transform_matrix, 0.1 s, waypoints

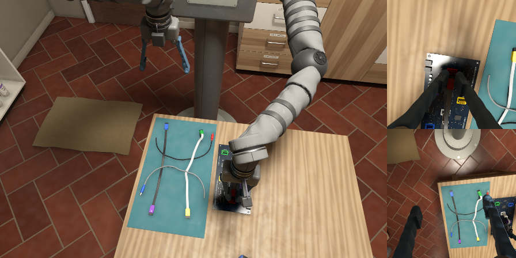R 400 -115 258, 0 0 -100, -6 100 0, 124. L 702 146 38, 11 -1 -99, -2 -100 0, 12. Camera 996 59 843, -54 -7 -84, -14 99 0
right matrix: -0.998 -0.060 -0.001 0.400 -0.060 0.998 0.001 -0.115 0.001 0.001 -1.000 0.258; gripper: 0.124
left matrix: 0.994 -0.018 0.112 0.702 -0.017 -1.000 -0.005 0.146 0.112 0.003 -0.994 0.038; gripper: 0.012

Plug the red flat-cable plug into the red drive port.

right matrix: -0.998 -0.059 -0.001 0.400 -0.059 0.998 0.002 -0.115 0.000 0.002 -1.000 0.258
left matrix: 0.995 -0.017 0.097 0.709 -0.017 -1.000 -0.001 0.145 0.097 -0.001 -0.995 0.035; gripper: 0.000
